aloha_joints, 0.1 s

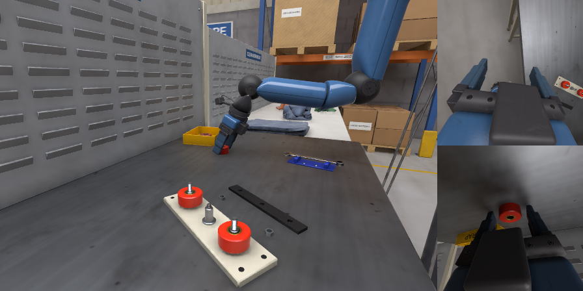R joints 22 0 97 -11 -74 -154, 473 -418 22, 28 -31 -91, 74 67 0, 68. L joints 28 8 137 0 -115 5, 444 407 284, 45 24 -86, 53 -85 4, 94. Torso joints 785. Base. Camera 722 308 248, -29 -91 -28, -95 31 0
[0.483, 0.143, 2.398, -0.005, -2.011, 0.084, 1.00, 0.386, -0.003, 1.685, -0.188, -1.291, -2.680, 0.72, 0.785, 0.000, 0.000, 0.000]

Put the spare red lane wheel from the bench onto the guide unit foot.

[0.482, 0.143, 2.398, -0.005, -2.011, 0.084, 1.00, 0.386, -0.003, 1.684, -0.188, -1.290, -2.680, 0.30, 0.785, 0.000, 0.000, 0.000]
